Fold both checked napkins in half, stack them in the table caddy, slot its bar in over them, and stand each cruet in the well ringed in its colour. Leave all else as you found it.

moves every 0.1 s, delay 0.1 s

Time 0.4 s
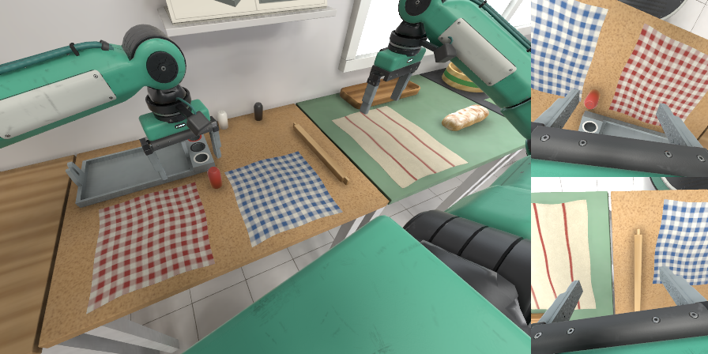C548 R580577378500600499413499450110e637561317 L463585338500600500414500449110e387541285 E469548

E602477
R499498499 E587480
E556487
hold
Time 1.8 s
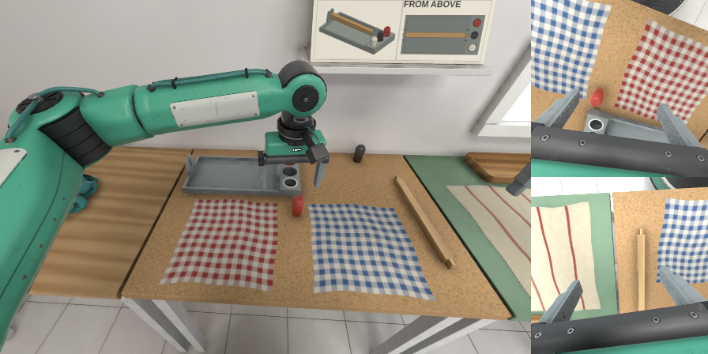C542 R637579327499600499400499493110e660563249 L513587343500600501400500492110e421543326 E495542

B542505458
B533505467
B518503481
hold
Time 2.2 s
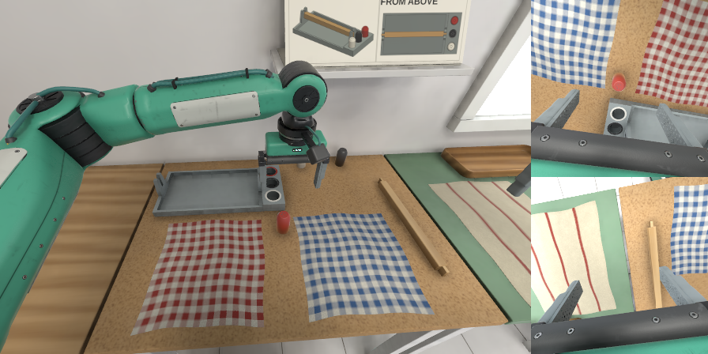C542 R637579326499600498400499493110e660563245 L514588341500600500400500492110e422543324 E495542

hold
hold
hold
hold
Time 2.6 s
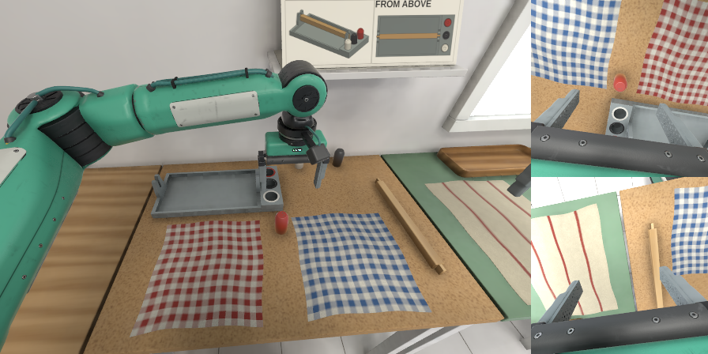C542 R637579327499600499400499493110e660563247 L513587342500600501400500492110e422543328 E495542

hold
hold
hold
R499499499
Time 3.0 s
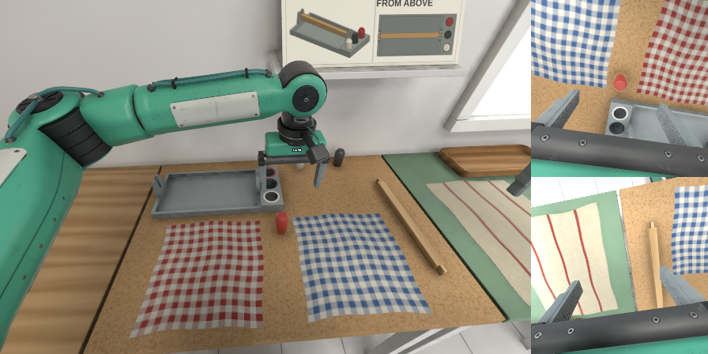C542 R637579327499600499400499493110e660563246 L513587342500600501400500492110e422543327 E495542

hold
R498500500500499500500
R497501499500497500500
R495502499500496500500
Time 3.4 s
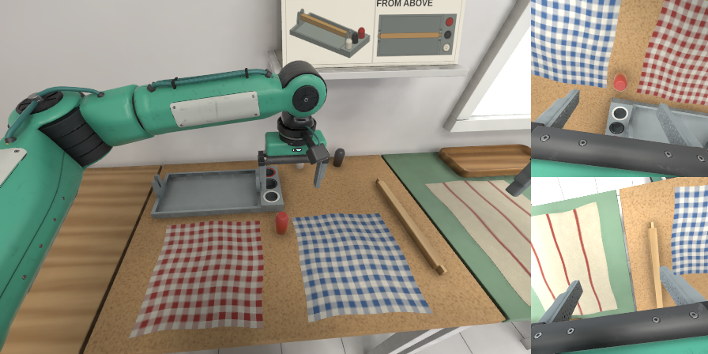C542 R636579327499600499400499492110e660563246 L513587342500600501400500492110e422543327 E495542

R494503500500496500500
R494504500500495500500
R493504500500494500500e500503503 Le500501500
R492505501501493500500e499505504
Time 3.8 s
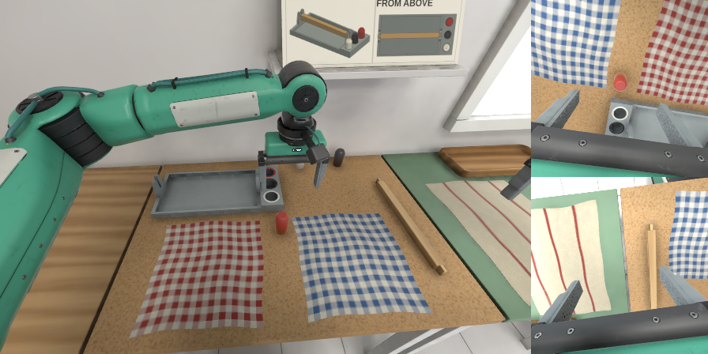C542 R634581327499600499401499485110e660562247 L513587342500600501400500492110e422543327 E495542

R491505501501492501500e499504504
R490507501500492501500e500500502
R489508501500491500500e499500504 L499500499
R488508501500490500500e499503505
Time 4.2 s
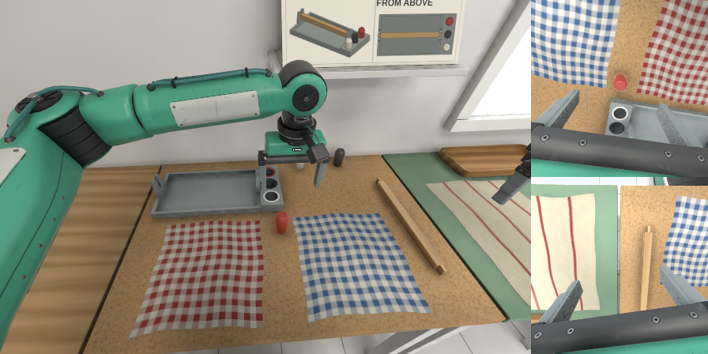C542 R631584328499600499403498474110e660564248 L513587342500600501400500492110e422542327 E495542

R486507502501489501500e500502503
R485510501501488501500e499502505
R485509501501488500500e499500505
R484508501501487500500e499500506
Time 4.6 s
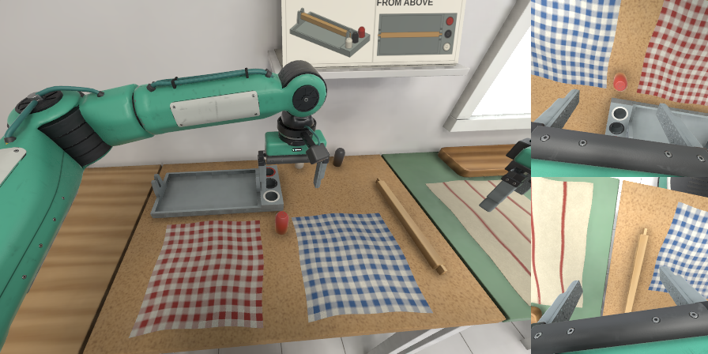C542 R625589330498600499409498458110e660566249 L513587342500600501400500492110e422543327 E495542

R483509501500486501500e499501507
R483509501500486501500e499501507
R482509501501486501500e499500506
R481509500501486501500e499501506
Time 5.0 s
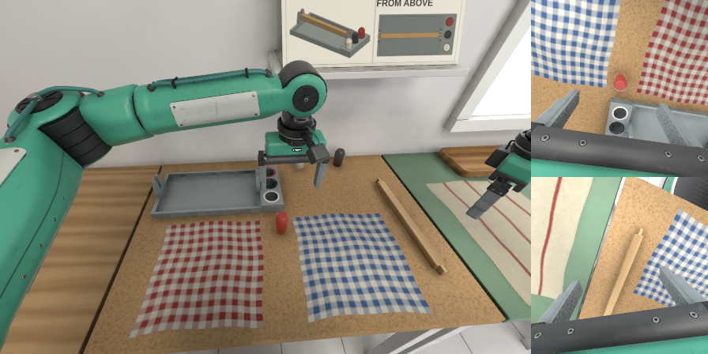C542 R618593331497600499420497440110e659567252 L514587342500600501400500492110e422543327 E495542

R482508500501485500500e499501507
R481508499501485500500e498501509
R481507499501485500500e498502509
R481507499501485500500e499501508
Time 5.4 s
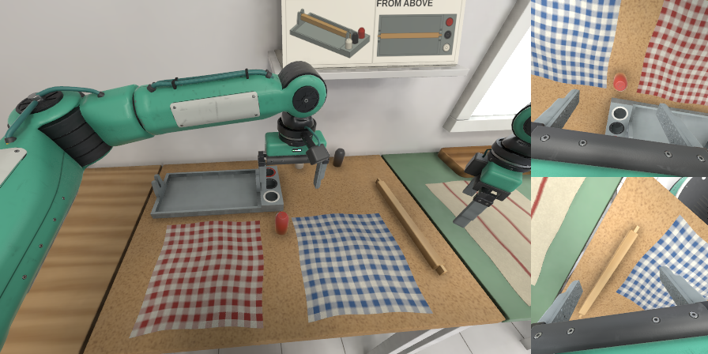C542 R610597331497600500435498424110e659566255 L514588342500600501400500492110e422543327 E495542

R482507499501485500500e499501508
R483506498500485500500e498501510
R482506497500486500500e499499508
R483506497501486500500e498499508
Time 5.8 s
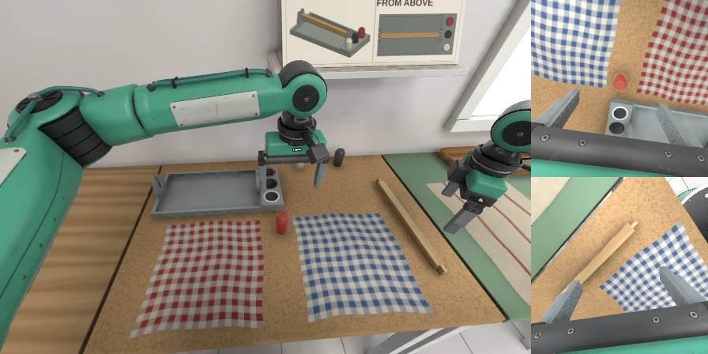C542 R603600331497600500453499412110e659566258 L514587342500600501400500492110e422543327 E495542

R485505497501486500500e498498508
R486505496500487500500e499496507
R487504496500488499500e500496506
R487504496500488499500e499498507
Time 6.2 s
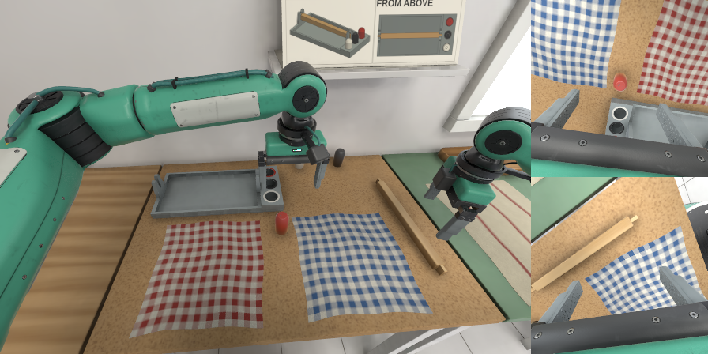C542 R597603330498600500472499404110e658564260 L514588342500600501400500492110e422543327 E495542

R488503496500489500500e500497505
R490503496500490500500e500496504
R491502496501491499500e500497504
R492502496501492499500e499497505
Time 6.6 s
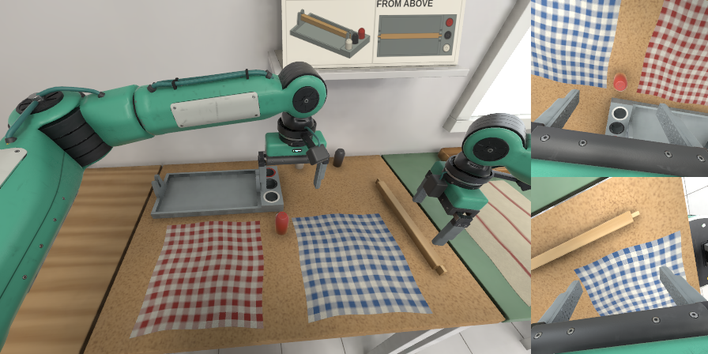C542 R592605329498600500487500401110e658563263 L514588342500600501400500492110e422543327 E495542

R493502496500493499500e500496504
R494502496500493499500e499497504
R495501496500494500500e499497503
R496501496500495500500e499497503
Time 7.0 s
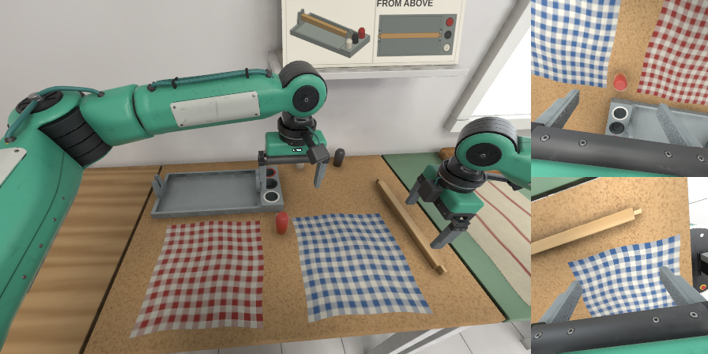C542 R590606328500600500498500400110e657561264 L514588342500600501400500492110e423543327 E495542

R496500497500496500500
R497500498
R498500499500499500500
R499499499
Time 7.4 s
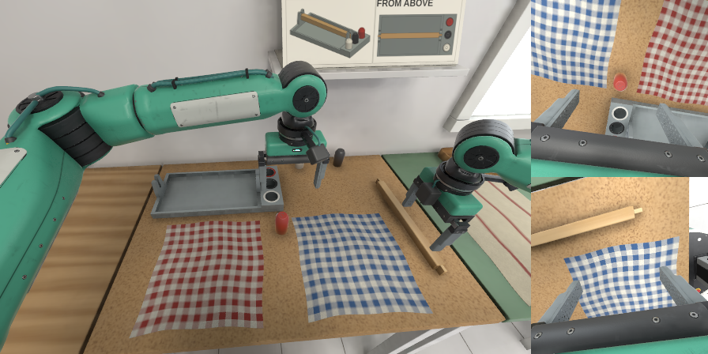C542 R589606327500600500503500400110e657560264 L514588342500600501400500492110e423543327 E495542

hold
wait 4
R498498498
hold
hold
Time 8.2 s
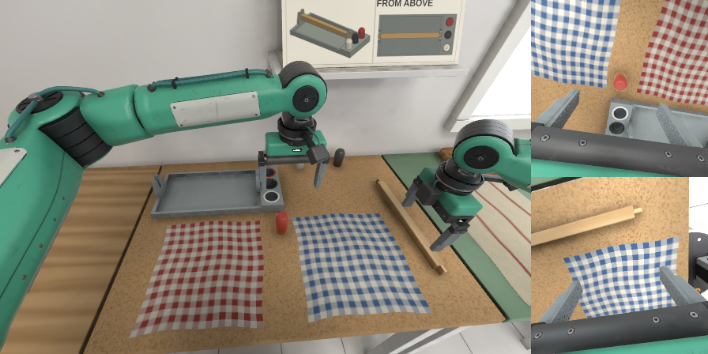C542 R588606327500600500503500400110e657560264 L514588342500600501400500492110e422543327 E495542

hold
R499504499500499500460 L502508495500510500460
R499509499500499499460 L505517492500521500460
R500512499500500499460 L508522490500527500460
R499511499500500500460 L508523489500528500460
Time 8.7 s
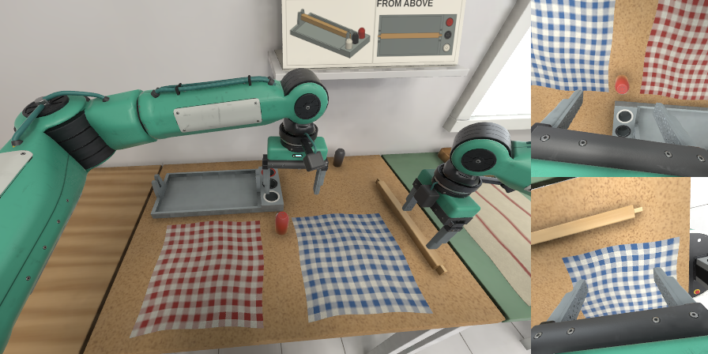C542 R588608327500600500504500400083e657561265 L515591340500600500400500507089e423545328 E496542

R499512498500500500472 L508523488500528500466
R499512498 L507523489500528500500
R499512498 L507523489500528500500e508514502
R499512499e500500500 L508524489500528500500e508513500
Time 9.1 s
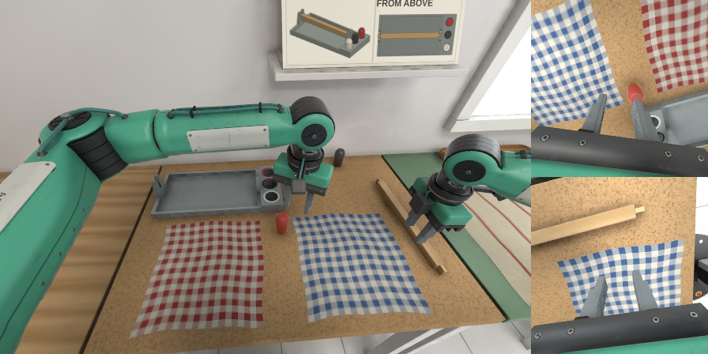C542 R588614327500600500504500400036e657562264 L518601336499600500411499546036e426552329 E495542

R499512499 L508523489500528499500e508512501
R500512499 L508523489500528500500
R500511499 L508521490500528500500
R499512498 L508524489500528500500
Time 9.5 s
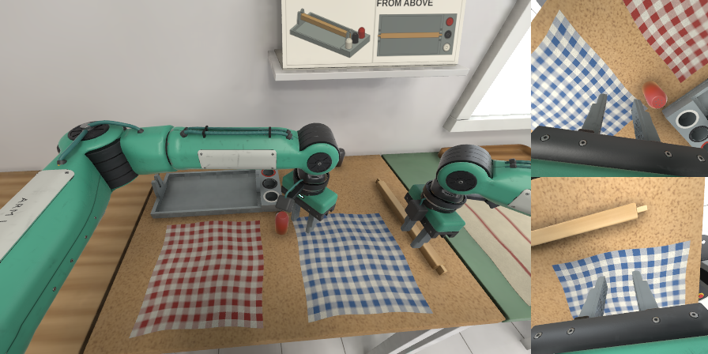C542 R588619327500600500504500400036e657562264 L522612332500600500438499578036e430557329 E495542

R499512499 L508524489500528499500
R499512499 L507523490500528499500
R499513499 L506523490500526500500
R499513499 L506522491501522500500e508507500
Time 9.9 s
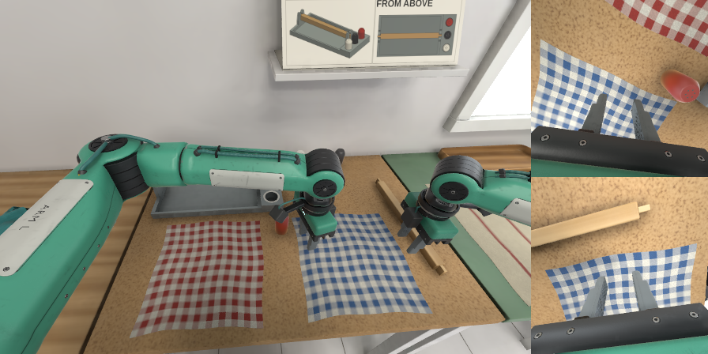C542 R588625326500600499504499400036e657563264 L526622328500600500475500597036e433564329 E495542

R499509499 L504514494501513500500e506503500
L501504498500505500500e501501500
L499499499e499501500
Le499501500
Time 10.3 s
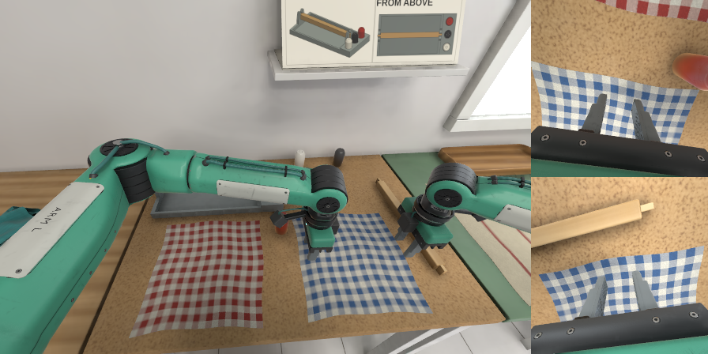C542 R588629326500600500504500400036e657564265 L528628326500600501496499600036e435565329 E495542

hold
hold
R500499499 L499499499
L499498499
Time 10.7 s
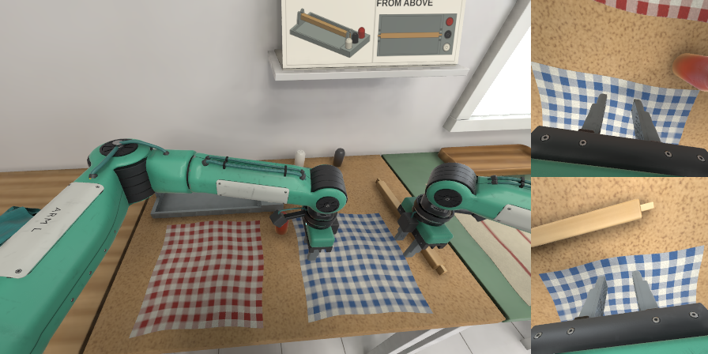C542 R588629326500600500504500400036e657564265 L527628326500600501496499600036e435565329 E495542

hold
hold
hold
R498506499 L499507498
R497514499500499500500 L499515497
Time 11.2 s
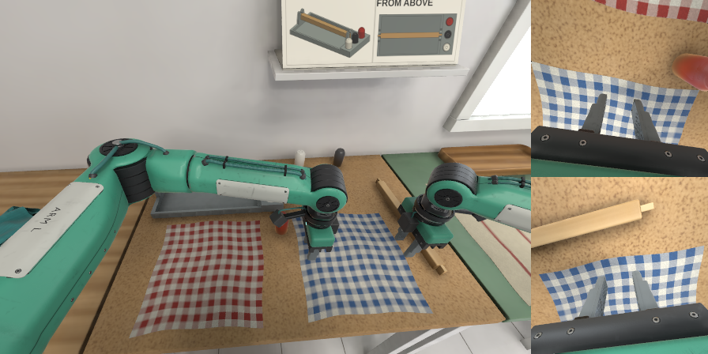C542 R588629326500600500504500400036e657563264 L527628326500600501496499600036e435565329 E495542

R498519499 L499519497500499500500
R499519499 L499519498
R499516499 L500517499
R499512499 L500512499
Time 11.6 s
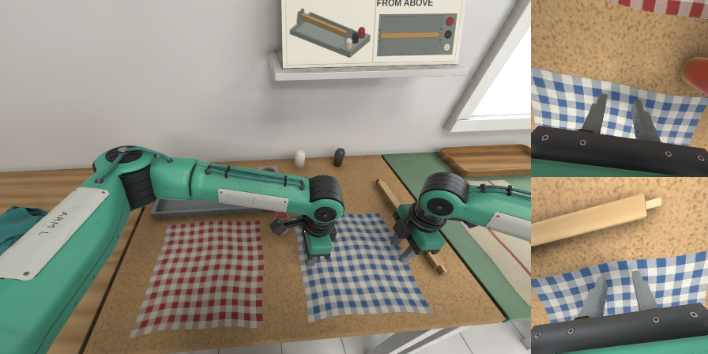C542 R588636326500600499505499400036e657565266 L527635325499600501495499600036e436569329 E495542

R500506499 L499506499
hold
hold
hold
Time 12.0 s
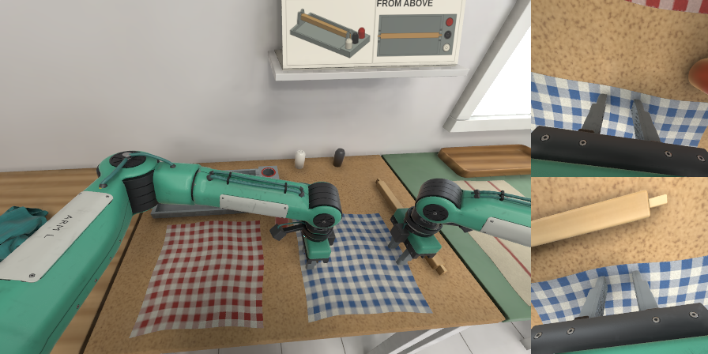C542 R588639327500600500505500400036e657566266 L528639325500600501495499600036e436572329 E495542

R500500499500500500492 L499500499500500500492
L499499499
R499499499500500500492 L499499500500500500492
L499499500500500500492
R499500499500500500492
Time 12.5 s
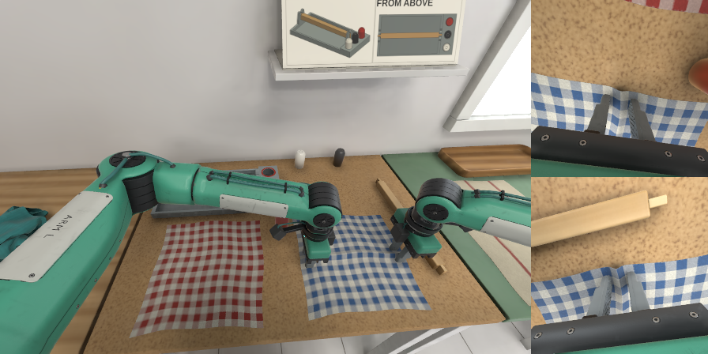C542 R588639326500600499505499400023e657566266 L527639325499600501495499600027e436571329 E495542

L499499499500500499492
R500499499500500500493
L500499499500500500495
R500500499500500499497
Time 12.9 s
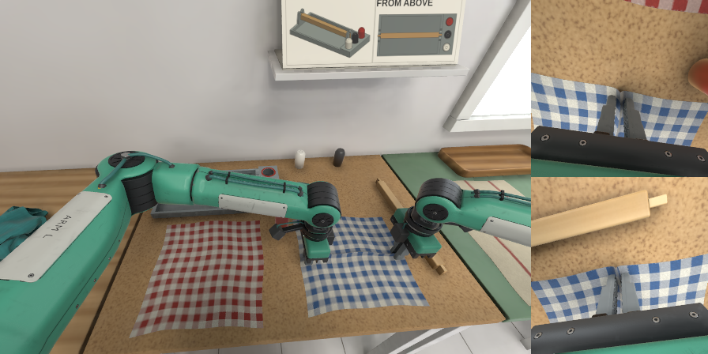C542 R588639326500600499505499400007e657566266 L527639325500600501495499600012e435572329 E495542

L499499499501500500497
R499499499500500500497
L499500499500500500500
R499498499 L500498499
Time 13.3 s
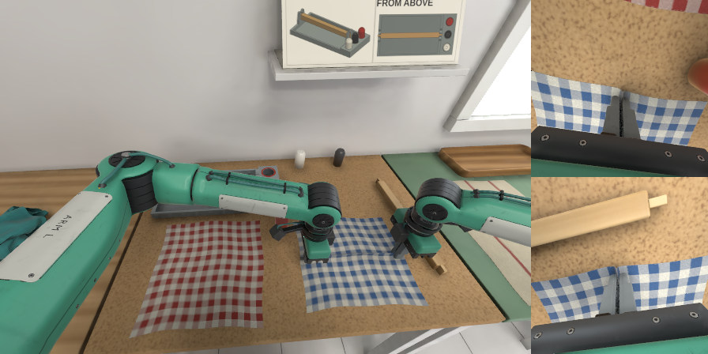C542 R588639326501600499505499400002e656566266 L527639325500600501495499600002e436571329 E495542

R499491498 L500491497
R500482496 L499482496
R500470494 L499470494
R499461492 L499461492
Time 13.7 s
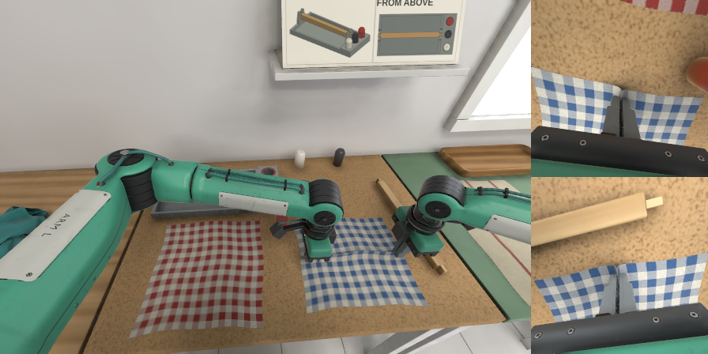C542 R588636326500600499505499400002e657565265 L527635324500600501495499600002e436570329 E495542

R499457491 L499456491
R500457490 L499457490
R500457490e500496496 L500457490e502474501
R499458491e501494498 L500459491
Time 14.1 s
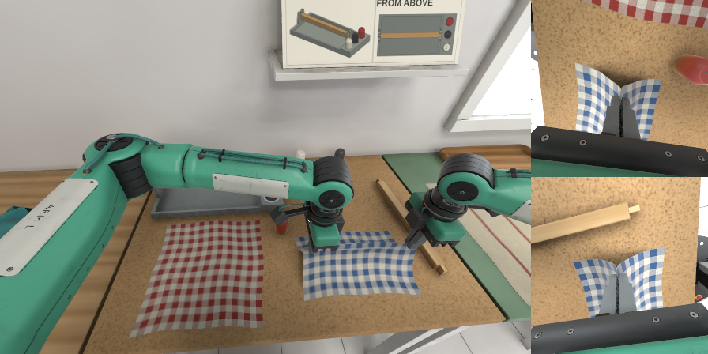C542 R588619323500600500505500400002e658562261 L528618321500600501495499600002e435561329 E495542

R499468498e500493504 L499468498
R499481508 L499481507
R498502521 L498502521
R497518531 L498517532
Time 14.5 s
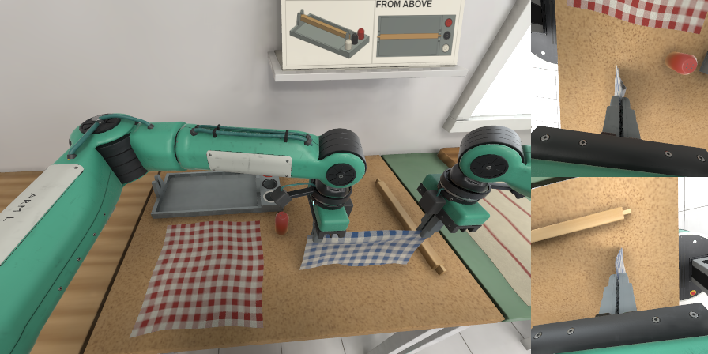C542 R588606323500600499505499400002e658560262 L528605321500600501495499600002e436553330 E495542

R497527536 L497527537
R498529537 L497530536
R498529534 L498530534
R498530531 L498530531
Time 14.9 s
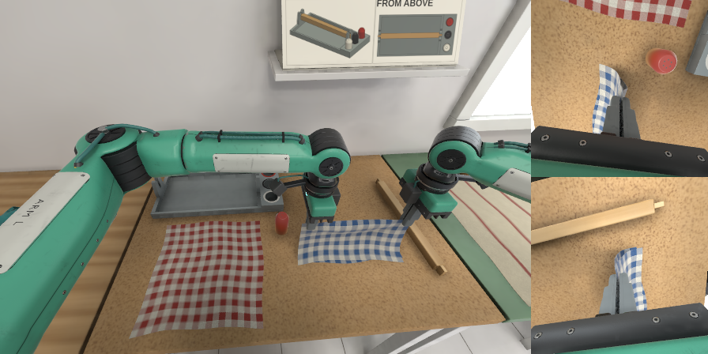C542 R587616337500600498505498400002e654564273 L527615335500600500495500600002e435559329 E495542

R498529528 L498529527
R498527525 L498527524
R498525521 L498525521
R498523518e492507515 L498523518e507509499
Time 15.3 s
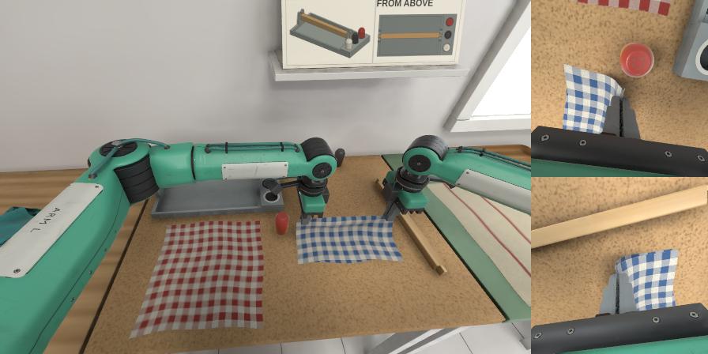C542 R587629349500600499505499400002e650569281 L526628348499600500495500600002e436566329 E495542

R498520513 L499520514e505507499
R498515510 L499515510e505509499
R499508505 L499508505
hold
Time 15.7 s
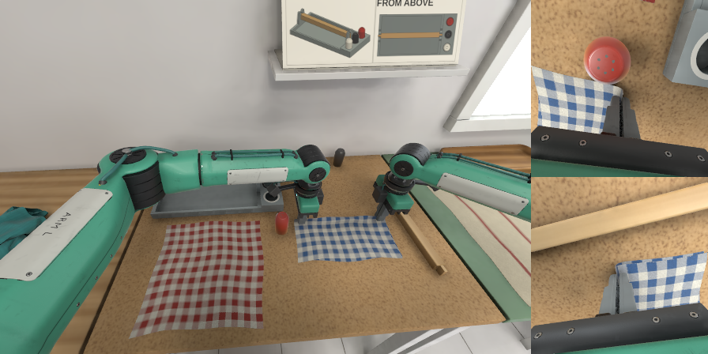C542 R586638356500600499505499400002e647571286 L526637354500600501495499600002e438570328 E495542

hold
hold
hold
R500499499500500500534 L499499499500500500534
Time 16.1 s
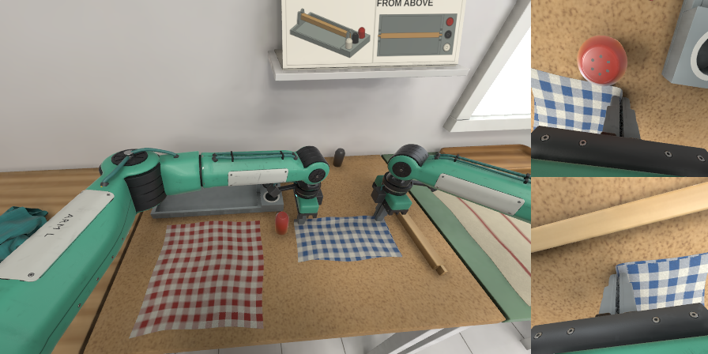C542 R586638356500600499505499400002e647572287 L526637355500600501495499600002e438570329 E495542

hold
R499499499
hold
R499497499 L499497499
